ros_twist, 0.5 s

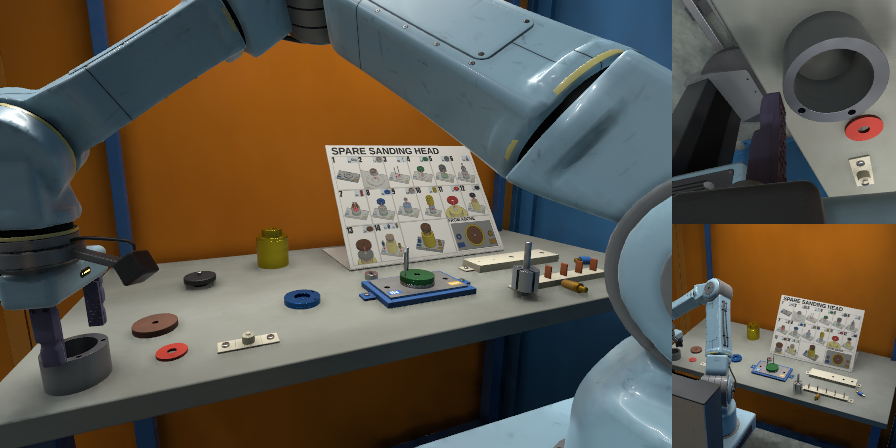R 347 427 51, 1 0 -100, 99 -15 1, 72. Camera -29 265 229, 93 -31 -18, -32 -95 -1

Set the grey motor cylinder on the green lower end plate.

twist: {linear: {x: 0.003, y: 0.003, z: -0.034}, angular: {x: 0.00, y: 0.00, z: 0.00}}
gripper: {position: 0.072}
